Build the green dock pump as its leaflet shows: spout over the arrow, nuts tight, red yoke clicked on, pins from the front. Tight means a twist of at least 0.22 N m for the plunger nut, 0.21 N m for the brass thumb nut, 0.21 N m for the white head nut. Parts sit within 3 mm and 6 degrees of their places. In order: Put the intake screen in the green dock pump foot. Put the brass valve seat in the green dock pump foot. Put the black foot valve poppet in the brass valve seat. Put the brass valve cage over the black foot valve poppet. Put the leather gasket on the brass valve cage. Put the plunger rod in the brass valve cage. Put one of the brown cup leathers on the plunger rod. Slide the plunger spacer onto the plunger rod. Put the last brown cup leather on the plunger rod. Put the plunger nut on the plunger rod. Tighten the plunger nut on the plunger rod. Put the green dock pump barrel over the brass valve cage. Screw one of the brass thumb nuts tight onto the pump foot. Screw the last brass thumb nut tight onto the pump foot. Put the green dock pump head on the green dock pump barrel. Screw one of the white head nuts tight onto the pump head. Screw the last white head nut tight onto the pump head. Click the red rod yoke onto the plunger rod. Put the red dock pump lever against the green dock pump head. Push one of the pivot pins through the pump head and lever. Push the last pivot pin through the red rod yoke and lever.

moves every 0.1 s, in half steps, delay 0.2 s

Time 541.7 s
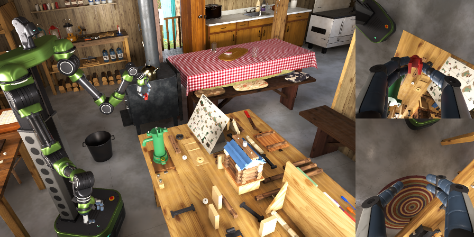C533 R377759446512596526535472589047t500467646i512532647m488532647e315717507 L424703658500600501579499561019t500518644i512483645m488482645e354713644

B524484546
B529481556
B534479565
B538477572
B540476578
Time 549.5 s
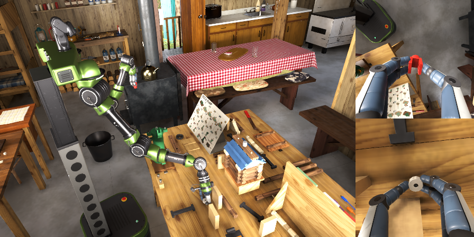C533 R517790484500600500470500595020t500481645i512520646m488518646e430711518 L398703712499600501517499599019t500518644i512483645m488482645e356713654

R497468499t500508498m500493498
R497442503
R495416510500500504500
R492392529502502510500
R485374552503506520500
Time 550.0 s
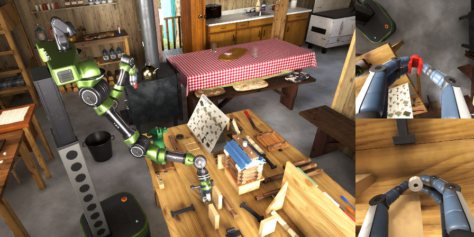C533 R517785484500600500470500595021t500481645i512520646m488518647e429712518 L398703712499600501517499599019t500518644i512483645m488482645e356713654

R486366582506502528500t500507498i500494498m500494498
R492366605507496531500t500506498m500495498
R501374623510484533500
R510382635513474529500
R517392643514462527500
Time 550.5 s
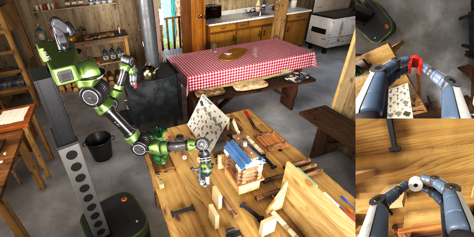C533 R515762497486599502470494595021t500481645i512520646m488518646e431711522 L398703712499600501517499599019t500518644i512483645m488482645e356713654

R525398648515454522500t500507498
R531406653513446519500m500494498
R535412656514442514500
R536420659512438508500
R537424661512436504500
